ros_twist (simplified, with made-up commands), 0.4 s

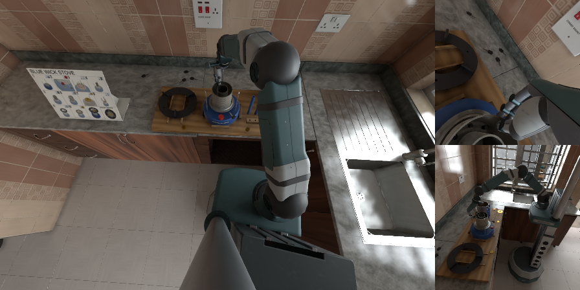R 621 307 222, -24 -12 -96, 86 44 -27, 0, tips 15 39 124, 24 51 125, 6 53 125. Base. Head 12 67. Camera -3 185 831, 38 8 -92, 20 -98 0

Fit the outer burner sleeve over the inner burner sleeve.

twist: {linear: {x: 0.000, y: 0.000, z: 0.000}, angular: {x: 0.00, y: 0.00, z: 0.00}}
gripper: {position: 0.009}
thumb: {thumb_x: 0.000, thumb_y: -0.010, thumb_z: 0.001}
index: {index_x: 0.001, index_y: 0.019, index_z: 0.000}
middle: {middle_x: 0.000, middle_y: 0.014, middle_z: 0.000}
cmd_vel: {linear: {x: 0.000, y: 0.000}, angular: {z: 0.000}}
head: {pan: 0.00, tilt: 0.00}
